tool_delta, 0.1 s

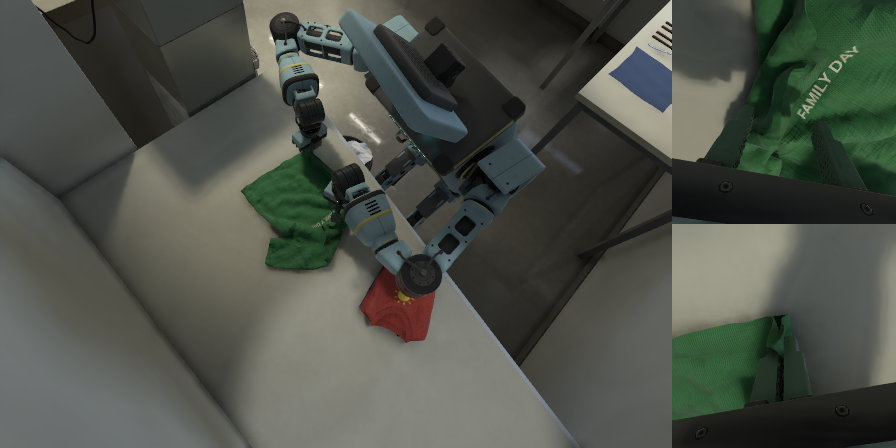R -6 1087 733, -1 100 0, 78 1 63, 3. L 100 1049 491, 0 100 1, -85 -1 52, 55. Base. Camera 1117, 7 92 39, 100 -8 0

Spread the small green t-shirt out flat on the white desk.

R500500500500500500502 L499500524500500502500 B500500500
